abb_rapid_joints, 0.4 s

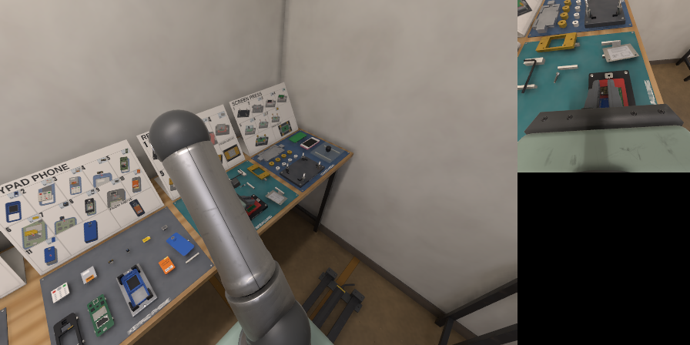R joints 4 40 -11 125 -89 46 -19, 433 -277 41, 0 -82 -58, -100 0 0, 13. Torso joints 511. Base. Camera -7 92 706, 54 -51 -67, -69 -72 0
MoveAbsJ [3.7,40.2,-11.2,124.9,-89.3,46.1,-19.0], vmax, fine, tool0;
g_MoveTo 13.2;
Set_torso [510.6];
Set_base [0.0,0.0,0.0];

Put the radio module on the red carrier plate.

MoveAbsJ [3.7,40.5,-11.2,124.8,-89.4,46.0,-18.7], vmax, fine, tool0;
g_MoveTo 23.2;
